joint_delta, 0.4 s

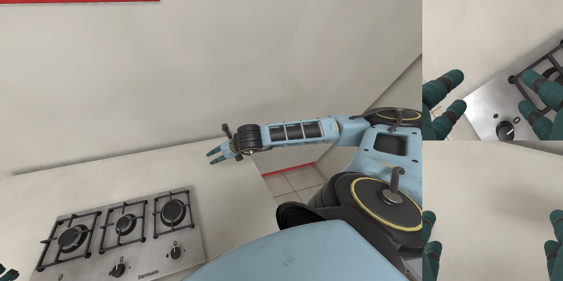R joints 84 83 -104 140 -133 64 -23, 420 -268 186, 50 0 -87, 0 -100 0, 112, tips 19 -66 131, 19 66 131, -19 67 131, -19 -66 131. L joints 64 106 -96 129 -140 54 -5, 360 487 135, 38 33 -86, 64 -77 0, 58, tips 19 37 131, 19 -37 131, -19 -37 131, -19 37 131. Torso joints 830. Base. Camera 121 -38 670, 59 -33 -74, -48 -87 0

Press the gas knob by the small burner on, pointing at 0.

R500502501501499503501500t500500500i500499500m500500499r500500500 L500501500501499500500501t500500500i500500500m500499500r500500500 B500500500
